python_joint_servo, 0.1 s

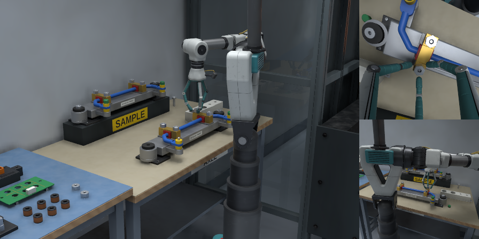R joints 73 85 -72 136 -92 91 167, 299 -292 937, 0 0 -100, 44 90 0, 38, tips 0 -25 199, 22 13 200, -22 12 199. Torso joints 352. Base. Camera -359 1882 1648, 31 -90 -32, -95 -32 0
arm.servo_j([1.266, 1.479, -1.249, 2.368, -1.614, 1.581, 2.914])
arm.gripper.move(0.038)
arm.move_thumb(0.000, -0.025, 0.199)
arm.move_index(0.022, 0.013, 0.200)
arm.move_middle(-0.022, 0.012, 0.199)
torso.move(0.352)
base.move(0.000, 0.000, 0.000)

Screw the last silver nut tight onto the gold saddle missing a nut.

arm.servo_j([1.264, 1.477, -1.247, 2.366, -1.613, 1.580, 2.714])
arm.move_middle(-0.021, 0.013, 0.199)
